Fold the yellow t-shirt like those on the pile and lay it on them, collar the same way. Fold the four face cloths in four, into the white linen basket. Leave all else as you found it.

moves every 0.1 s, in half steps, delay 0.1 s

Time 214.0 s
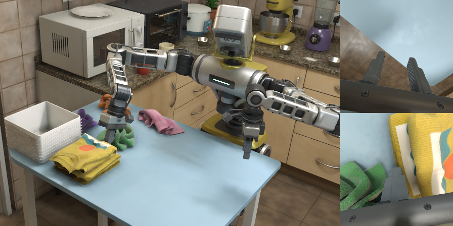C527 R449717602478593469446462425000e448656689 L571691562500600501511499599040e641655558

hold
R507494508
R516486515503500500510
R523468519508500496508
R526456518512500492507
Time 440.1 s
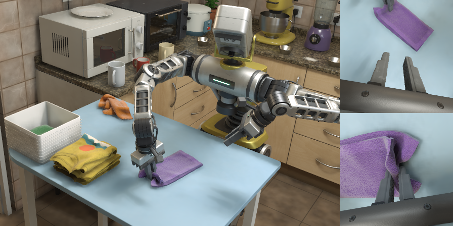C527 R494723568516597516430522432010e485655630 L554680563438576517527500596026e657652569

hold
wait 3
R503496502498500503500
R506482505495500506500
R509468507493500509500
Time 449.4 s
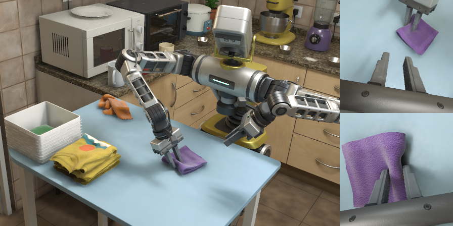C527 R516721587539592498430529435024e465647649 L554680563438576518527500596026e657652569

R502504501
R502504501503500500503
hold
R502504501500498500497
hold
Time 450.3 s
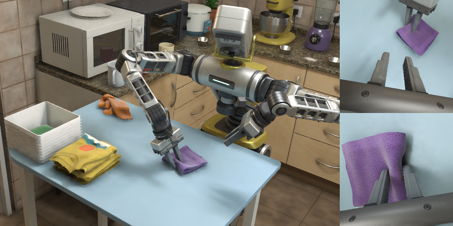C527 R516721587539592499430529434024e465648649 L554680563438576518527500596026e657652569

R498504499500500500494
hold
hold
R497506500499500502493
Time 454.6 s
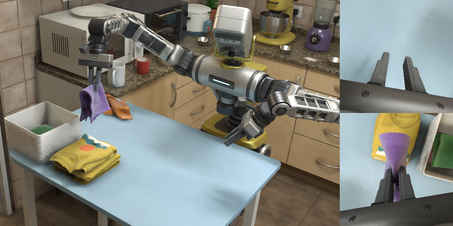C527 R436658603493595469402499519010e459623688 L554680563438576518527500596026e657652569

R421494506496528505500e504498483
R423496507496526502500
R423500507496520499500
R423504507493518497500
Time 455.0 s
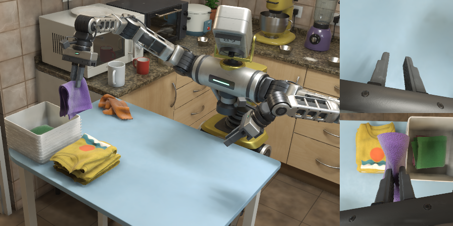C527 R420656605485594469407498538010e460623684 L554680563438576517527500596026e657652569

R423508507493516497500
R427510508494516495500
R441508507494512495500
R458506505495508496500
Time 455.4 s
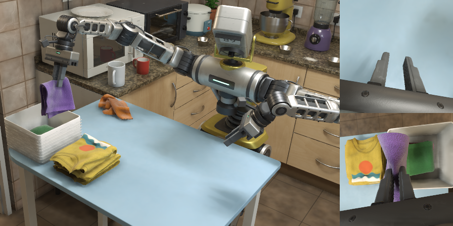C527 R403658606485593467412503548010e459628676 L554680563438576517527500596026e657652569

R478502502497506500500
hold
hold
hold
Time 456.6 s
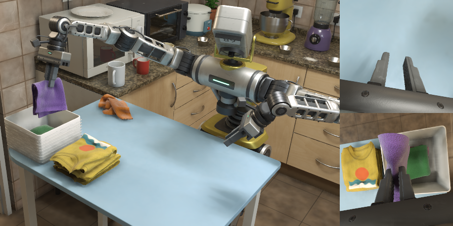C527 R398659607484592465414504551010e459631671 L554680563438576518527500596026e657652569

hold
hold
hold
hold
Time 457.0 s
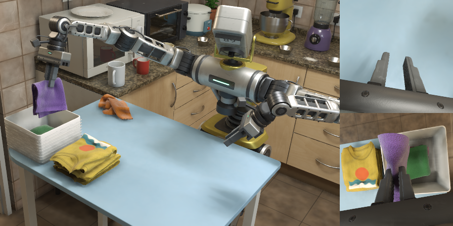C527 R398659607484592465414504551010e459631671 L554680563438576518527500596026e657652569

R500512500500500497500
R500524500501500496500
R499536502499498494500
R502542501498496493500
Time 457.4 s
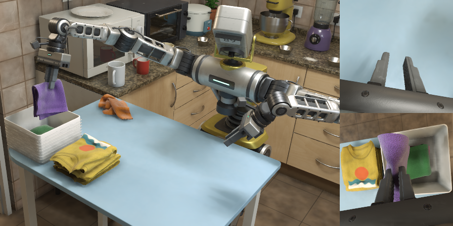C527 R398661607486593465414506551010e458632671 L554680563438576518527500596026e657652569

R502546501499496492500
R506548499498496490500
R512548494496498489500
R517546491496500486500
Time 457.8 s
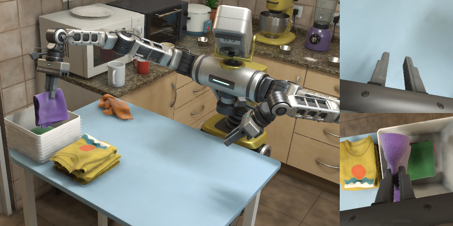C527 R398671607492593464413510548010e456636673 L554680563438576518527500596026e657652569

R520544488494500485500
R517542488493500487500
R509542495496500492500
R499540502
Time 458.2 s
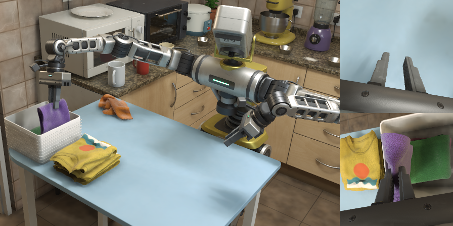C527 R402680605500592461414520547010e453640676 L554680563438576518527500596026e657652569

R488540508504500501500
R475538516506500505500
R471536517507502508500
R471534517507504511500
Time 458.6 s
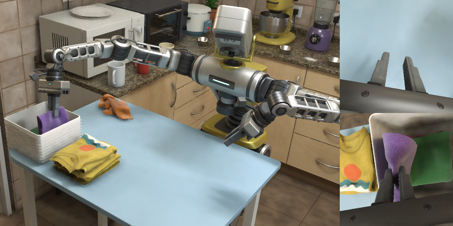C527 R400689607499593463414518547010e452644676 L554680563438576518527500596026e657652569

R469532519508506512500
R467530519510508513500
R464530520512510514500
R467528519512510514500
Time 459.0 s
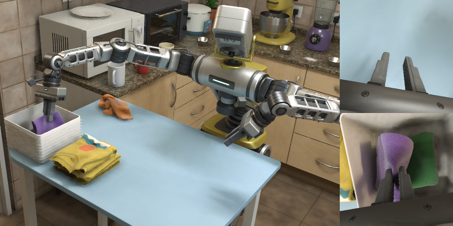C527 R393696610491594468414509551010e452646676 L554680563438576518527500596026e657652569

R467528519509510515500
R468526521507510516500
R472520519507508513500
R480512512505506509500
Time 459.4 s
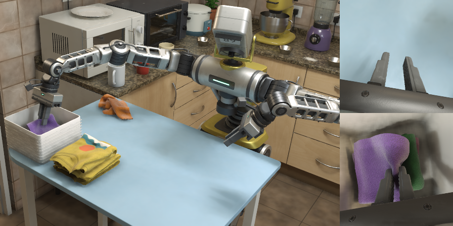C527 R386702615479595476418496557010e451648676 L554680563438576518527500596026e657652569

R491506505
hold
R499500502500500503500
hold
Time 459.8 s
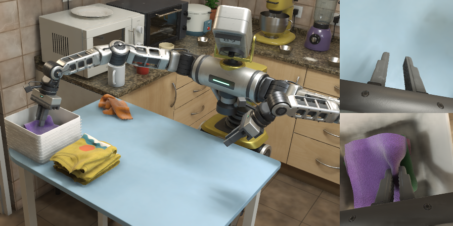C527 R384704616475594478420492559010e451648676 L554680563438576518527500596026e657652569

R498500499502500501500
hold
hold
hold
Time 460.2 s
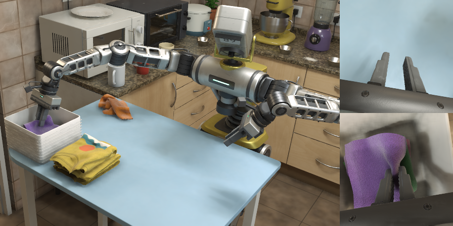C527 R383704616474594479419491559010e451648676 L554680563438576518527500596026e657652569

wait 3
R498488503499504502522
R501474506496508499530
R508448509494508498500
R518424512494506498500
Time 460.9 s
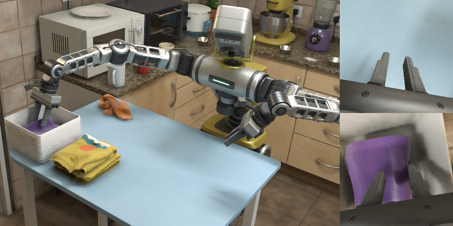C527 R383701617474594478421492561040e451647677 L553680563438576518527500596026e657652569

R526410516494508495500
R528412522495514491504
R527430527496518489500e503476531
R526452531497522488500
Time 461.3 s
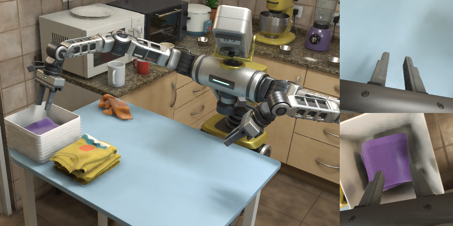C527 R388684620476594476425498566044e452639684 L554680563438576518527500596026e657652569

R528478538500526487500
R530494542502530488500
R531502548503532487500
R533502552501532486500
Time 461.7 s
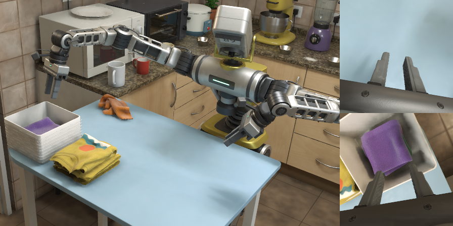C527 R394678628480596479439505579044e453636693 L554680563438576518527500596026e657652569

R534502553501532486500e497514552
R536504557503532487500
R536504557503532487500
R536502557501532486500
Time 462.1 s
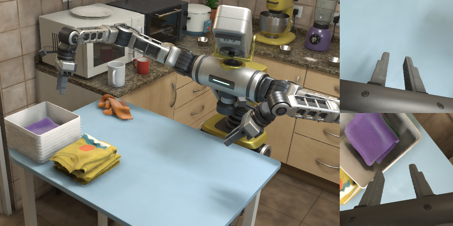C527 R401678639485598484460508591044e453638704 L554680563438576518528500596026e657652569

R538504558501532486500
R538506558503532487500
R536504557503532490500
R536504557502534494500
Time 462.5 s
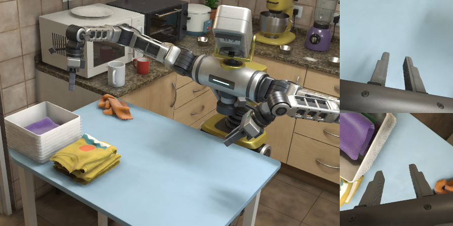C527 R409679652491599488484510598044e454642716 L554680563438576518528500596026e657652569

R537506560502534494500
R537508563501534493500
R537510563501534493500
R538512561501534496500
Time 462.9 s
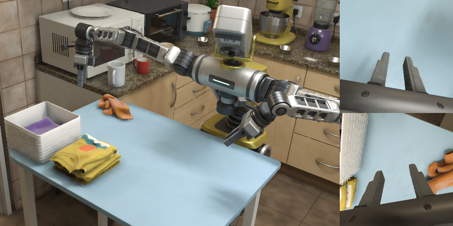C527 R417680664493599491509509599044e457649727 L554680563438576518527500596026e657652569

R540512562502534494500
R537512560502534494500
R527510547501526496500
R517506529502516497500
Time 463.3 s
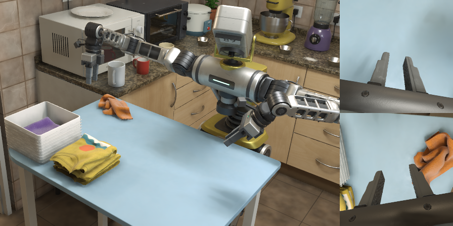C527 R425683678494600493534508594044e461661737 L554680563438576518527500596026e657652569

R512504520502510497500
R513506518501510498500e509508515
R512506520501510498500e517498521 Le499496502
R512504520501510498500e514496521
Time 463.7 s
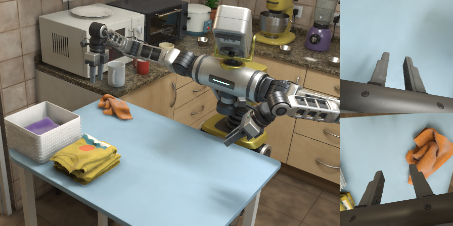C527 R429684683495600495544507590044e463665740 L553680563438576518527500596026e657652569

R519508531500516497500e522504527
R530512549501526496500e536508542
R540518565501534496500e553508552 L500498500
R546524570501536498500e569502561
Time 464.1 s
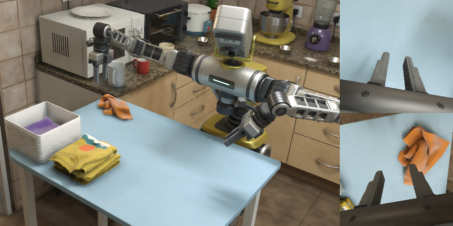C527 R433686690496600496555506583044e469665746 L553680563438576518527500596026e657652569

R548530572501534498500e582492563
R548534574501534498500e595478563
R543540565501534498500e598470553
R533544552501534498500e582466538
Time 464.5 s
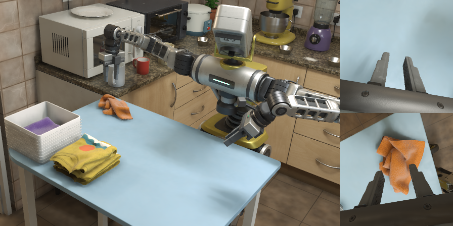C527 R443692705497600497575504566044e486664759 L553680563438576518527500596026e657652569

R522554533501530498500e561470523
R515566520501524498500e542490515
R509566507500516500500e522502507
R504554501500510500500
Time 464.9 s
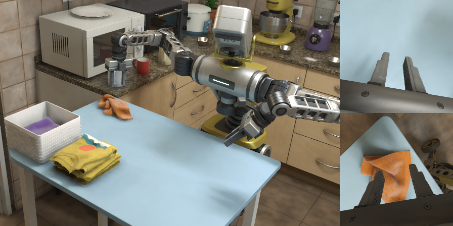C527 R448703714497600499588503548044e500659765 L554680563438576518527500596026e657652569

R503534500500506500500
R500514500
hold
R500500500
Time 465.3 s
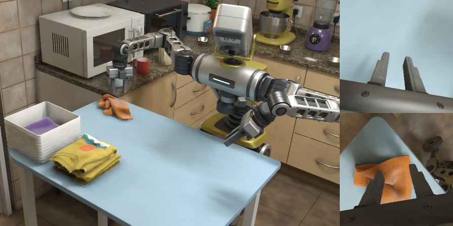C527 R449711714497600499590503544044e502659766 L554680563438576518527500596026e657651569

hold
R500504500
R500512500
R502520501
R503526500
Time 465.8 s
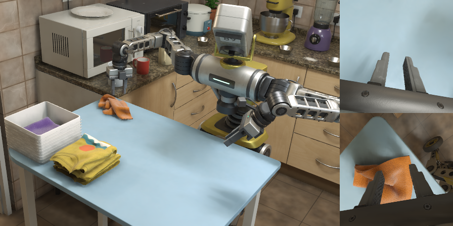C527 R449712714497600499590503544044e502659766 L554680563438576518527500596026e657651569

R503530500
R503532500497498500496
R503528500
R503520500500500500500
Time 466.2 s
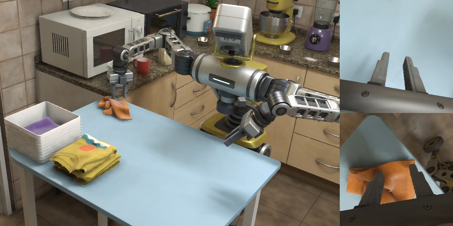C527 R450719714497600498590504544040e502659766 L553680563438576518527500596026e657651569

R500512500
hold
R500502500
hold
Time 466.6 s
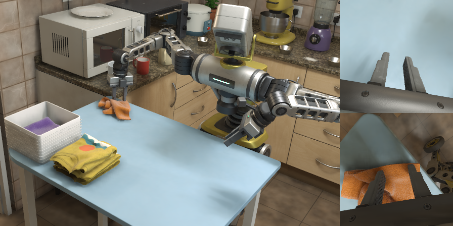C527 R450721714497600498590504544040e502659766 L554680563438576518527500596026e657651569

hold
R500502500
R500504500
hold
R500504500
R500506500
hold
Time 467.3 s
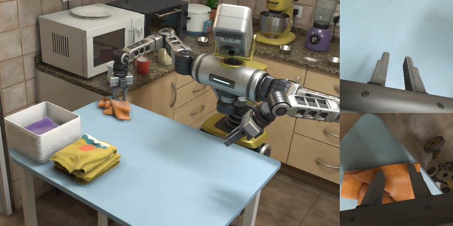C527 R450722714497600498590504544040e502659766 L554680563438576518527500596026e657651569

hold
hold
R500506500
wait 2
R500506500501500498496
R500508500501500498493
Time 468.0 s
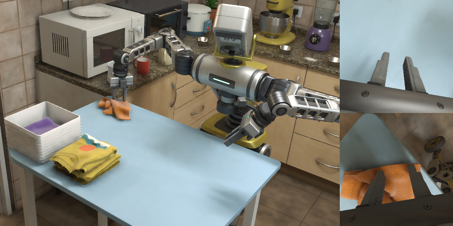C527 R450722713496600498590504544040e502659766 L554680563438576518527500596026e657651569

R498506499501500498493
R498504499
R496506499
R496506499500500497497
